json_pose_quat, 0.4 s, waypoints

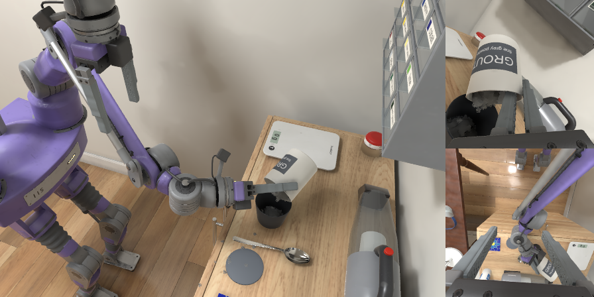R 407 -80 1178, 0 0 -100, 0 100 0, 80. L 716 45 950, 87 49 -9, 38 -53 76, 9. Camera 725 -440 1527, -24 67 -70, 94 34 0
{"right": {"position": [0.407, -0.080, 1.178], "rotation": [0.000, 0.000, 1.000, 0.000], "gripper": 0.080}, "left": {"position": [0.716, 0.045, 0.950], "rotation": [0.117, 0.570, 0.471, 0.663], "gripper": 0.009}}

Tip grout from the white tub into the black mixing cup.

{"right": {"position": [0.406, -0.079, 1.178]}, "left": {"position": [0.725, 0.063, 0.950], "rotation": [0.155, 0.595, 0.561, 0.554], "gripper": 0.006}}
